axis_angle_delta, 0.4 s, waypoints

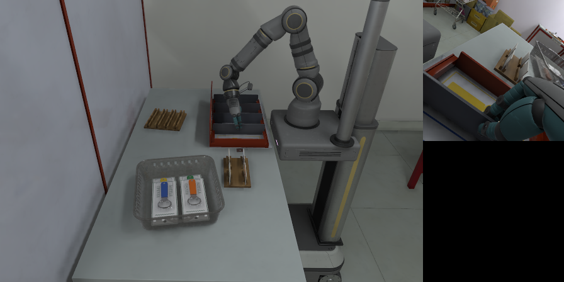R 331 68 44, -19 2 -98, 7 100 1, 0, tips 13 31 105, 20 43 106, 6 44 105. Base. Camera 433 1209 731, 1 -83 -55, -100 -1 0

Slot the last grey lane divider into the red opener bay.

position: -0.1 0.0 -0.5; rotation: -0.50 -0.68 0.54 0.1; thumb: 0.1 0.3 -0.1; index: 0.0 0.0 0.0; middle: -0.1 -0.2 -0.1
base: 0.0 0.0 0.0
